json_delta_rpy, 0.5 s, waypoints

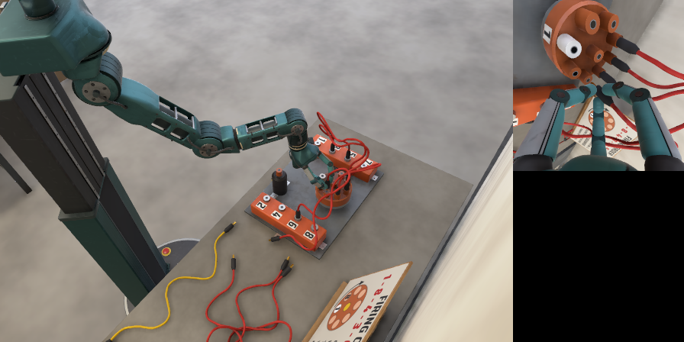R 646 -17 155, 53 -48 -70, 46 -53 71, 13, tips 0 -13 153, 14 8 151, -14 8 152. Base. Camera 455 -794 1180, -2 64 -77, 100 -6 -8

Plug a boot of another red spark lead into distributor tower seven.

{"arm": {"position": {"x": -0.4, "y": 0.1, "z": -10.8}, "rotation": {"roll": -0.3, "pitch": 0.9, "yaw": 0.6}, "grip": 0.00, "thumb": {"thumb_x": 0.0, "thumb_y": 0.1, "thumb_z": 0.0}, "index": {"index_x": -10.3, "index_y": -4.6, "index_z": -4.8}, "middle": {"middle_x": 10.4, "middle_y": -5.6, "middle_z": -5.3}}}
